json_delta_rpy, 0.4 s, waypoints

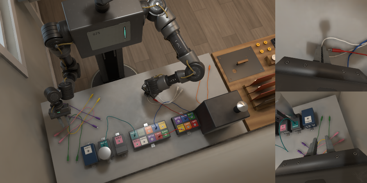R 411 -380 162, 65 0 -76, 0 -100 0, 26. L 349 169 15, 0 0 -100, 87 49 0, 3. Base. Camera 779 -93 1489, -31 12 -94, 32 95 2

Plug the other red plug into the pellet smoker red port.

{"right": {"position": {"x": -0.1, "y": -0.3, "z": -0.1}}, "left": {"position": {"x": -0.1, "y": -0.2, "z": 0.4}, "rotation": {"roll": 0.0, "pitch": 0.0, "yaw": 0.1}, "grip": 0.12}, "base": {"forward": -0.1, "left": 0.0, "turn_left": 0.0}}
